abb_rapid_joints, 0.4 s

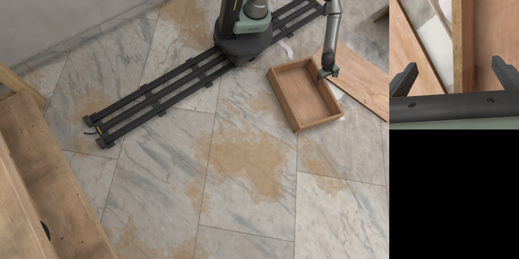R joints 10 83 -49 88 -61 -42 -40, 533 -424 159, 42 -24 -88, -90 -23 -37, 110. Torso joints 12. Base. Camera -533 -1158 1586, 6 32 -95, 99 -13 3
MoveAbsJ [9.8,83.0,-48.6,88.3,-61.1,-41.8,-40.3], vmax, fine, tool0;
g_MoveTo 110.0;
Set_torso [12.3];
Set_base [0.0,0.0,0.0];

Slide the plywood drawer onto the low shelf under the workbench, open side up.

MoveAbsJ [14.3,91.9,-52.7,66.8,-92.8,-48.0,-5.1], vmax, fine, tool0;
